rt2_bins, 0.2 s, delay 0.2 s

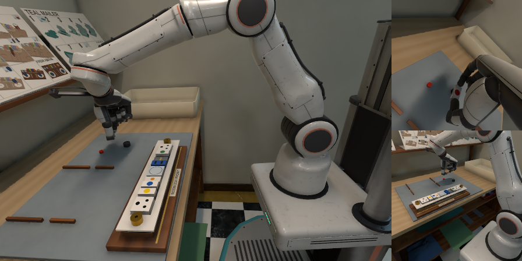R 682 -167 89, 0 0 -100, 16 -99 0, 21, tips 24 38 154, 24 97 156, 9 63 91, -14 60 82, -31 58 74. Base. Camera 371 519 429, 1 -90 -45, -100 2 -6

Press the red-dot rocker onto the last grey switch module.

0 112 140 128 130 128 157 244 128 128 128 128 128 128 128 128 128 128 128 128 128 128 128 128 128 128
